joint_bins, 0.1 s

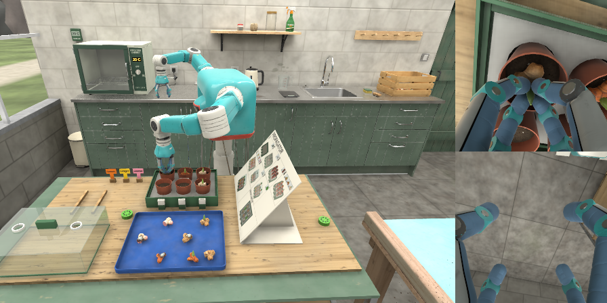R joints 72 101 -62 128 107 -88 -6, 327 -395 245, 0 -1 -100, 64 77 0, 80, tips 0 -46 123, 46 0 123, 0 47 123, -47 0 123. L joints 57 86 -68 130 -96 76 -73, 333 349 101, -1 0 -100, -65 -76 0, 6, tips 0 10 123, 10 0 125, 0 -10 123, -9 0 124. Torso joints 536. Base. Camera 306 1380 692, -21 -87 -45, -97 22 2

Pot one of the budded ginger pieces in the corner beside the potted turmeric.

128 128 128 128 128 128 128 161 128 128 128 128 128 128 128 128 128 128 128 128 130 129 130 128 131 130 127 22 128 129 128 129 128 128 128 127 128 126 128 128 128 128 128 128
